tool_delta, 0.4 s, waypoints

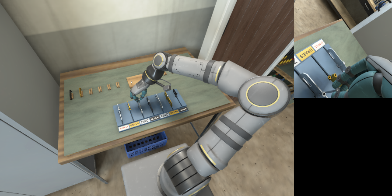R -36 530 407, -1 99 12, -94 3 -33, 3, tips 12 31 105, 21 47 106, 6 46 105. Base. Camera 623, 0 79 61, 100 0 0

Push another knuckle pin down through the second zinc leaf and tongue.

R499503512501497500497t500501499i499498499m500500500 B500500500
